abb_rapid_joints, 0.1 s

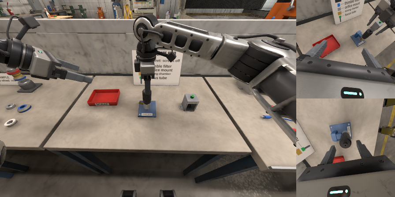R joints 93 10 -81 79 -89 100 156, 465 3 189, 0 0 -100, -100 -5 0, 65. L joints 35 45 5 123 -101 99 -3, 439 241 268, 53 -52 -67, -69 -72 0, 110. Torso joints 439. Base. Head 0 45. Camera 122 0 454, 71 0 -71, 0 -100 0
T_ROB_R: MoveAbsJ [92.8,10.0,-81.4,79.0,-88.9,99.6,156.1], vmax, fine, tool0;
T_ROB_R: g_MoveTo 65.3;
T_ROB_L: MoveAbsJ [34.8,44.9,4.5,123.1,-101.2,98.6,-3.3], vmax, fine, tool0;
T_ROB_L: g_MoveTo 110.0;
Set_torso [438.6];
Set_base [0.0,0.0,0.0];
Set_head [-0.1,44.9];

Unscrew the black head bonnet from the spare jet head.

T_ROB_R: MoveAbsJ [89.4,10.5,-83.6,80.3,-91.8,96.2,156.8], vmax, fine, tool0;
